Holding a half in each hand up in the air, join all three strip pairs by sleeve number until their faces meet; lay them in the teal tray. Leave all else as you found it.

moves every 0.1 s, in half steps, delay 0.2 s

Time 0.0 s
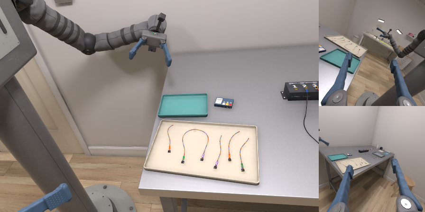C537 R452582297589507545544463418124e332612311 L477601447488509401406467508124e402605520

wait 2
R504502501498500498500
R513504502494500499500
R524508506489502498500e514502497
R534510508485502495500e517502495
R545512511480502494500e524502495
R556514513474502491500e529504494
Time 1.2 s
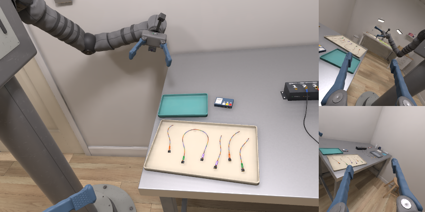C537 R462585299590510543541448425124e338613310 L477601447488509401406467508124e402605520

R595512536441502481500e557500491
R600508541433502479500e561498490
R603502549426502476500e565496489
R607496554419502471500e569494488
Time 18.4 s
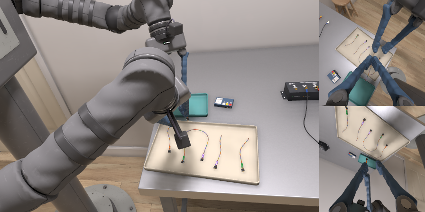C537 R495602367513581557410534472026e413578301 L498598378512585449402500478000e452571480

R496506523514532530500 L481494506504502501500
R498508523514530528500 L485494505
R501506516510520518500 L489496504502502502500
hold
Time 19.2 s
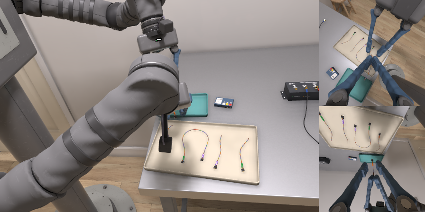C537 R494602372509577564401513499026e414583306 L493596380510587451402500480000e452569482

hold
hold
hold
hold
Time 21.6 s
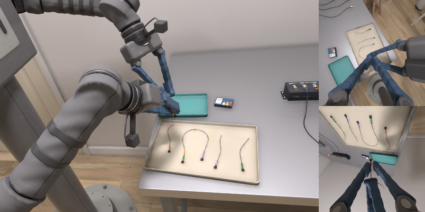C537 R493606379550569552413541529004e397598306 L491596379533587463426500433000e456560484

hold
hold
L500500498500500500513
hold
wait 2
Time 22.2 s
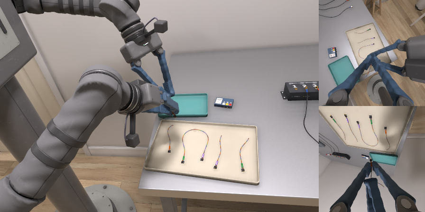C537 R493606379550569552413541528002e397598306 L491596379533587463426500433000e456560484

hold
hold
hold
hold
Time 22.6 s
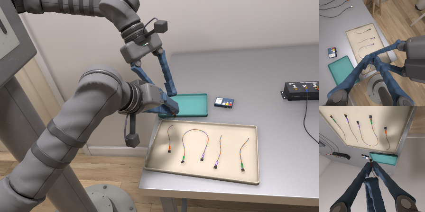C537 R493606379550569552413541528002e397598306 L491596379533587463426500433013e456560483

hold
hold
hold
hold
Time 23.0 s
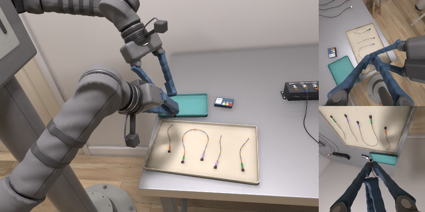C537 R493606379550569552413541528002e397598306 L491596379533587463426500433013e456560483

R485502485499496496500 L495486507500502500500e504478511
R471504469496490491500 L488478513502504502500e510460518
R468508461492482481500 L488486513507512503500
R475512466489474474500 L489510506513522504500
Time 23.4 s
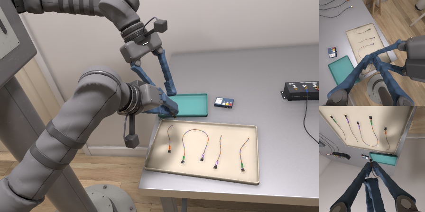C537 R492606377550569552414543527002e394599304 L491594380533587463425500434013e456557485

R482516473488470470500 L494530499517528505500
R485516474488468468500 L495540495519530504500
R483516477488466468500 L495542493520530506500
R485516476485466466500 L497546495520530506500
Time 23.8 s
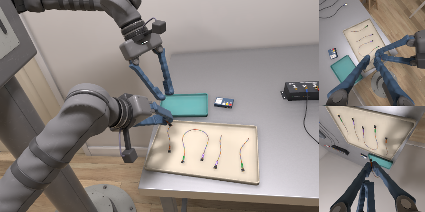C537 R488608372552565555418556512002e388599300 L489597381527590465418503443013e457554485

R485516476485466466500 L497544495518530507500
R483516477487466466500 L497544495517530505500
R483516477488468468500 L495544493517530505500
R483516477488468468500 L495544493519530504500
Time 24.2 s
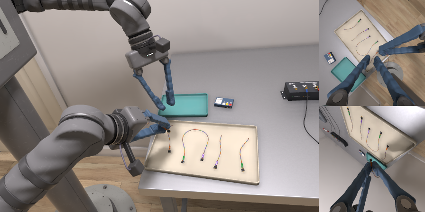C537 R486611369553559561430571492002e380598295 L488604380518594472409505459013e458552480

R485516476485468466500 L496544493520530506500
R485516474485466466500 L497544495520530506500
R485516474487466466500 L497544495518530507500
R483516477487466466500 L497544495517532505500
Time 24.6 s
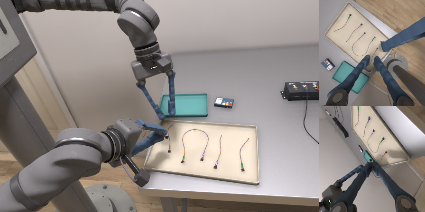C537 R483614365551554566448581474002e374597291 L488612378511597480403506476013e458551473

R483518477487466466500 L497544495517530505500
R484518479485466466500 L496548493519530504500
R485526485486466468500 L496552491517530505500
R487536494486468468500 L498560488517528505500
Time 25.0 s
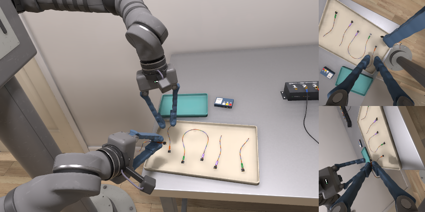C537 R480616361548550572471587459002e370595288 L487619378504599488400504494013e458550465

R492550512488472472500 L496560489515524503500
R498558523491478477500 L498554488513520502500
R502546522493486485500 L498536490
R503524514496492493500
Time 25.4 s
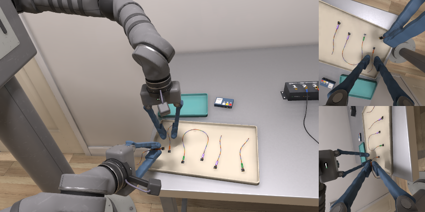C537 R478624361543547577497586449002e370596288 L487630375500600499401500512013e456551453

L500506498500502500500
R500502500
L500500500
hold
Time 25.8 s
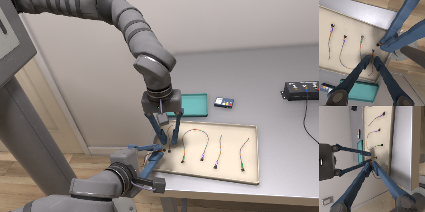C537 R479627363542547578502585448002e371597290 L487632375500600500401500514013e455552451

hold
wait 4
R516504509 L500504500
R534506516 L500508500500498500500
R550510525 L500510500
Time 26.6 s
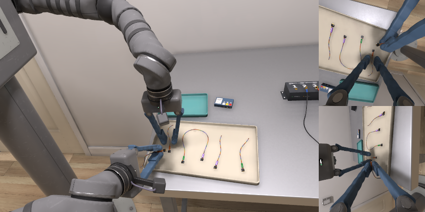C537 R479627362542547578502585448002e371597290 L487632375500600500401500514013e455552451

R554512526 L500512500
R541518522 L498512498500498500500
R526522517 L498512498
R512520510
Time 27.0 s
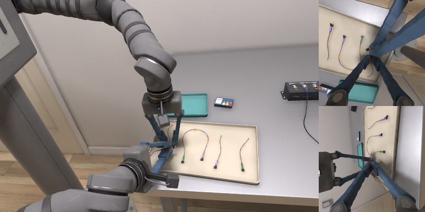C537 R486629366541547578502586448002e377598294 L487634375500600500401500513013e455553451

R505516505 L500504500
R500510502
R500508500 L500502500
hold
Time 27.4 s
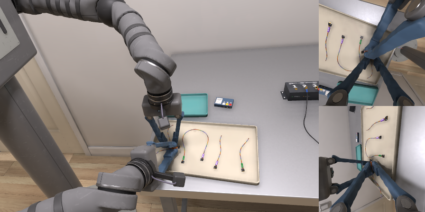C537 R488632368542547578502585448000e380600297 L486635374500600500401500513013e455554450

R500502500
hold
hold
hold
